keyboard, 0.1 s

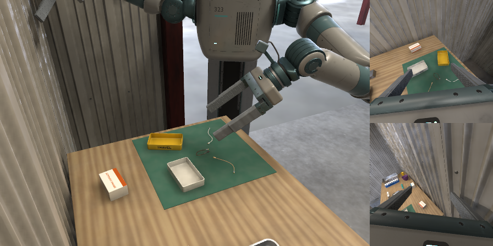R -318 123 774, -9 41 -91, -89 37 25, 128. L 72 386 644, -79 62 -4, -5 0 100, 128. Camera 505, -1 52 85, 100 2 0

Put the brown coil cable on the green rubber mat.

-
